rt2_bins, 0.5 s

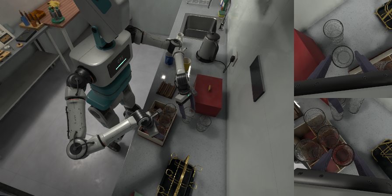R 476 -139 103, 28 32 -91, 74 -67 -1, 75. L 586 66 101, 40 -13 -91, -31 -95 0, 86. Base. Camera 611 -519 1000, -29 50 -81, 87 48 -1

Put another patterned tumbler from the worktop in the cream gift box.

0 128 128 131 128 128 128 85 128 128 130 128 128 128 121 128 128 128
